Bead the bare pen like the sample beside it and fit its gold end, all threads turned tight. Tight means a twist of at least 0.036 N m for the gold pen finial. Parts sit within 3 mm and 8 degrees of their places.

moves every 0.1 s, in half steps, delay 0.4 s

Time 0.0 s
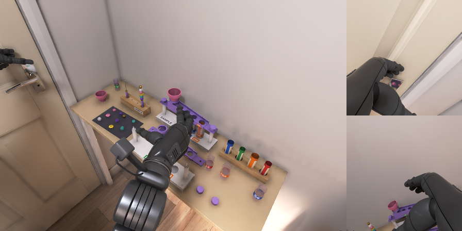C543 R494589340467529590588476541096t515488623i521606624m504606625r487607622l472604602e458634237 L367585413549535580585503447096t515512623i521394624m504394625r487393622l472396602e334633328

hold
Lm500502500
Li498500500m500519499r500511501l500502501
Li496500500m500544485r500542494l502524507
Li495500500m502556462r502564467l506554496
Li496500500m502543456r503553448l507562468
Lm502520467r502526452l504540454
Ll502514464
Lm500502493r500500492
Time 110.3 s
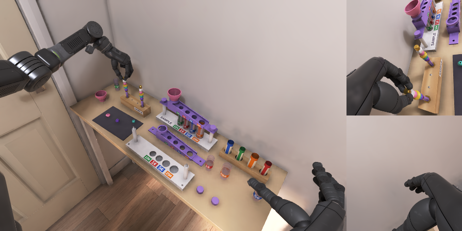C543 R554583298496529596596476511096t515488623i521606624m504606625r487607622l472604602e498619193 L445627451499600499400499495007t515465624i524445625m506442626r490458556l478458551e386585383

L506496497500398500500r500501506l501501506
L504498498500396500500l500500504
L504498498500396500500i499500500r500499503l500500502
L504498498500394500500r500500502l500500502
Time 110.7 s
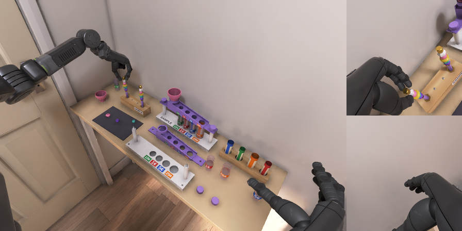C543 R553583298496529596596476511096t515488623i521606624m504606625r487607622l472604602e498619193 L444627450499600500425499434017t515470624i524438625m507437626r490459558l478459553e377592377

L504498498500396500500r500500502l501501502
L503498497499396501500l500500502
L503498497499400501500r499500501
L503496497500432503500
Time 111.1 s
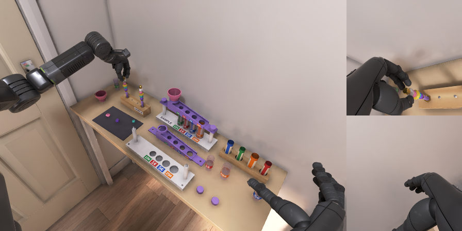C543 R554583298497529596596476511096t515488623i521606624m504606625r487607622l472604602e498619193 L445627450500600500488500401017t515469624i524437625m507437626r491460564l478460557e386598375

L503498497500470503500r500500501
hold
hold
hold
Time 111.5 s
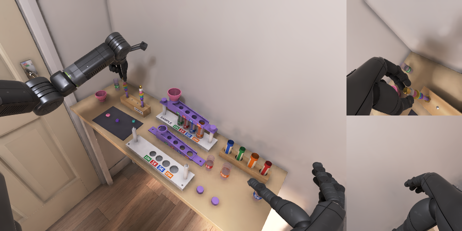C543 R554583298497529596596476511096t515488623i521606624m504606625r487607622l472604602e498619193 L445627450501600500555500416017t515469624i523437625m507437626r490460565l478461559e404597376

hold
L500498497499504501500t500498500i500502500m500503500
L500498497500506500500t500495500i500505500m500506500
L499498499500512500500
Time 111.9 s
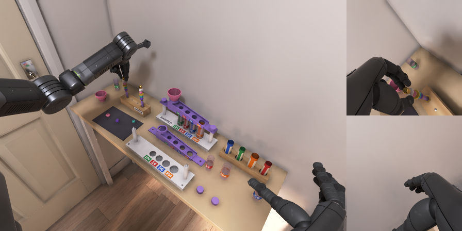C543 R554583298496529596596476511096t515488623i521606624m504606625r487607622l472604602e498619193 L445627450500600500560500420017t515469624i523437625m507437626r490460566l478461559e406597376

L499498499500518500500t500495500i500505500m500506500
L499498499500538500500t500496500i500505500m500506500
L499496499499562499500t499500500i500505500m500501499
L496498499499586499500t500498499i500501499m500502498
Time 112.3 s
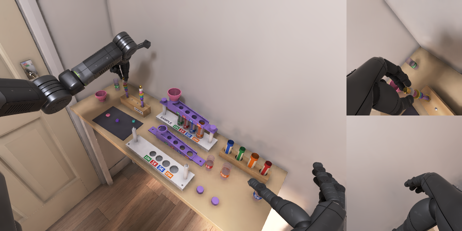C543 R554583298496529596596476511096t515488623i521606624m504606625r487607622l472604602e498619193 L446627450500600500558500418011t515467624i523440626m507440626r490460566l478461559e404597376

L496498499500600500500t500493498i500502499m499503498r500500499l501500499
L496498499500608500500t501487496i499503498m499506498r500500497l501500497
L499496499499610499500t501486496i499505498m499506498
L499496499500610497500i498506498r500500497
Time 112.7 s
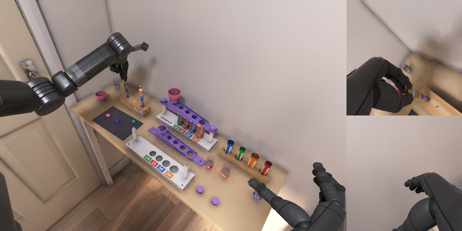C543 R554583298496529596596476511096t515488623i521606624m504606625r487607622l472604602e498619193 L446627450500600499528499404006t515466625i524445626m507444626r490460566l478461559e393599375

L500496500500606497500m500506497r500500497l500500498e466460518
L499496501500604497500t500489496i499507497l500500498
L499496501500600497500r500500497l501499498
L500498500500598497500r500500497l501499498
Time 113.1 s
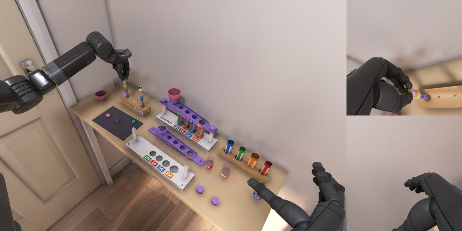C543 R553583298496529596596476511096t515488623i521606624m504606625r487607622l472604602e498619193 L445627450499600499454498411003t516463624i524444625m506445625r490460563l479461557e378594376

L503498500500594500500
L504496498500580500500i498506498m500505498r500499497l500500498
L503496497500548500500
Lt500489496l499500498
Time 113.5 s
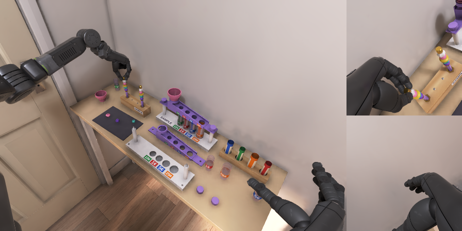C543 R553583298497529596596476511096t515488623i521606624m504606625r487607622l472604602e498619193 L444627450500600499407499464003t516463624i524445625m506445625r491460560l479460555e382587381

Lt500492498i499504499m500504499r499499499l500499499
L497496497r499499499
Ll500499499
Li499505498r500499499
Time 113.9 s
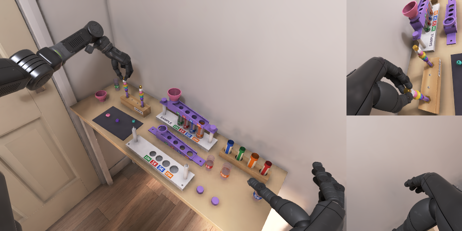C543 R554583298496529596596476511096t515488623i521606624m504606625r487607622l472604602e498619193 L445627451500600499400500509003t516463624i524444625m506445625r491459557l479460552e393580386

hold
Lt500496499i499502499m500502499
L500498497501496499500t500499500i500499500m500499500r500500501l500500501
L500498497501490499500t500501500i500499500
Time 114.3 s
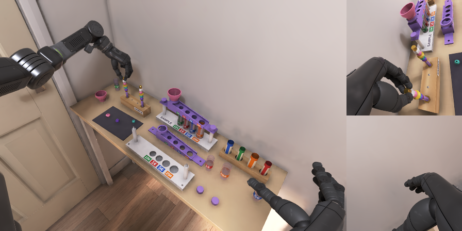C543 R554583298496529596596476511096t515488623i521606624m504606625r487607622l472604602e498619193 L445627451500600499400500509004t515463625i524444625m506445626r490458556l478459551e393580386

L500498497500484500500t500502500i500498500m500498500
L500498497500462503500t500502500i500498500m500498500
L500498497501430501500t500503500i500497500m500497500
L498496496500408500500t500504499i500495500m500494499r500501502l501502502
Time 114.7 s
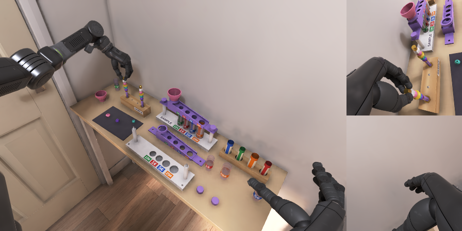C543 R554583298496529596596476511096t515488623i521606624m504606625r487607622l472604602e498619193 L445627451500600500400500507006t515464625i524443625m507444626r490458556l478458551e392581385

L500496494500402497500l500501503e448542467
L504496496501400499500t500502500r500501506l501502505
L506498497501398499500m500499500r500501505e499538477
L504496498500396500500r500501503l500500503
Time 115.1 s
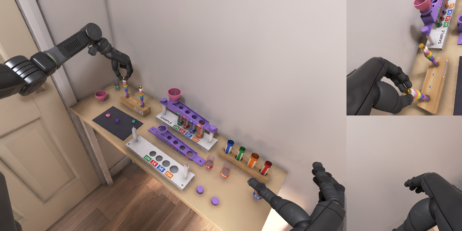C543 R554583298496529596596476511096t515488623i521606624m504606625r487607622l472604602e498619193 L445627451499600500404499472011t515467625i524441625m507441626r490458557l478458552e380588380

L503498497500396500500r500500502l500500502
L504496498500396500500r500500502
L504498498500396500500l501500502
L504498498499396501500r500500502
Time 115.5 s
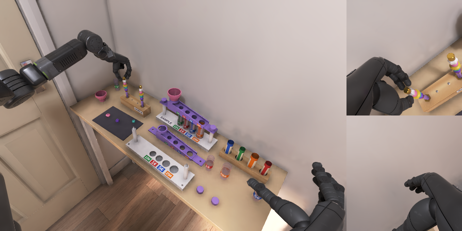C543 R553583298496529596596476511096t515488623i521606624m504606625r487607622l472604602e498619193 L445627450500600500445500416018t515470625i524437625m507437625r490460563l479461557e379595376

L503498497499396501500
L503498497499414501500
L503498497500454503500
hold
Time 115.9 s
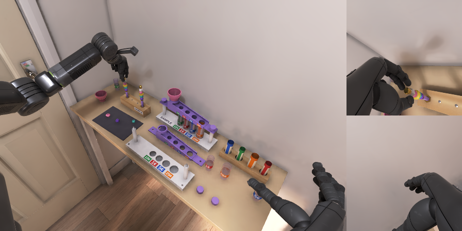C543 R554583298497529596596476511096t515488623i521606624m504606625r487607622l472604602e498619193 L445627450501600500516500401017t515470625i524437625m507437625r490460565l479461559e394599375

L498498496499498501500
hold
hold
L500498500500504500500t500497500i500502500m500502500
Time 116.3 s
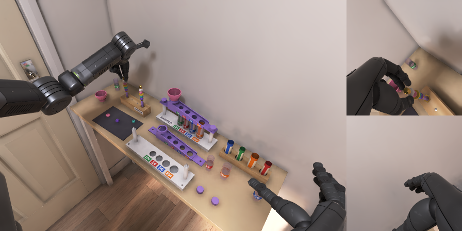C543 R554583298496529596596476511096t515488623i521606624m504606625r487607622l472604602e498619193 L446627450500600500560500420017t515470625i524437625m507437625r490460566l479460559e406597375

L500498500500508500500t500494500i500505500m500505500
L499498499500512500500
L499498499500518500500t500494500i500505500m500505500
L499498499500538500500t500494500i500505500m500505500
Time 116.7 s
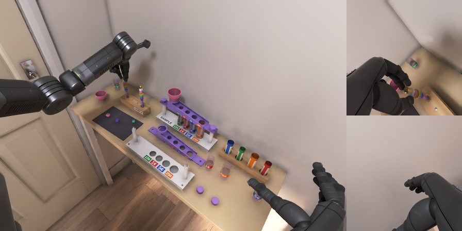C543 R554583298496529596596476511096t515488623i521606624m504606625r487607622l472604602e498619193 L446627450500600500560500420017t515470625i524437625m507437625r490460566l479460559e406597375

L499498499500562500500t500499500i500505500m499500500
L496498499500586500500t500496498i499501499m500502499e411502498
L496498499499600499500t500491497i499502499m500504498r500500499l500500499
L496498499499608499500t501486495i498503498m500506497r500500497l500500497
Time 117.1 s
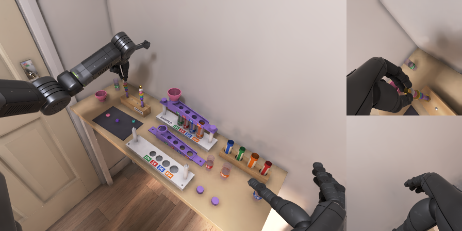C543 R554583298496529596596476511096t515488623i521606624m504606625r487607622l472604602e498619193 L446627450499600500550500414007t515464625i524442626m507442626r490460566l479460559e402598375

L499498499500610497500i499506498m499506497
L499496499500608497500t500488496r500500497
L500496500500606497500t499489496r500500497l501499498
L500496500501602499500l501499498
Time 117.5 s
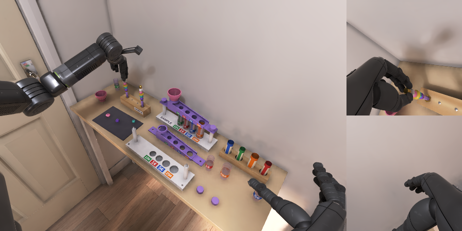C543 R554583298496529596596476511096t515488623i521606624m504606625r487607622l472604602e498619193 L445627450499600499491499400005t516462625i524443626m507442625r490460565l479460559e384597375

L500496500501600499500r500500497l501499498
L501498501500596500500r500500497l500500498
L501498501499594499500
L501496499499582499500t498490496r500499497l500500498
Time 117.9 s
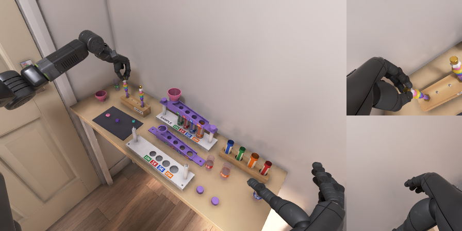C543 R553583298496529596596476511096t515488623i521606624m504606625r487607622l472604602e497619193 L445627450499600499424499435003t516461624i524443625m505443625r490460561l479460556e378591378

L503496497501548499500
hold
L498496496501502501500i498506498r499499499l500499499
hold
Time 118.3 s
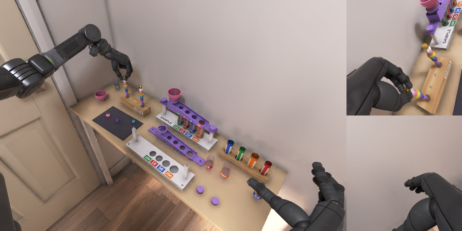C543 R553583298497529596596476511096t515488623i521606624m504606625r487607622l472604602e497619193 L444627451500600499400500495003t516461624i524444625m505443625r491460559l479460553e391582385

L499496499
Lr500498499
Lt500493498i499504499m500503499r500499500
L500498497500496500500t500498500i500501500m500501500r500501500
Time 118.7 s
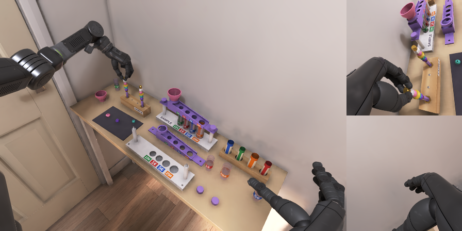C543 R554583298496529596596476511096t515488623i521606624m504606625r487607622l472604602e497619193 L445627450500600500400500509003t515462624i524444625m505443625r490459557l479459552e393581385

L500498497500492500500t500501500i500499500m500499500r500501500
L500498497500486500500t500501500i500498500m500498500
L499498499500472500500t500502500i500498500m500498500
L499498499500440500500t500502500i500497500m500497500
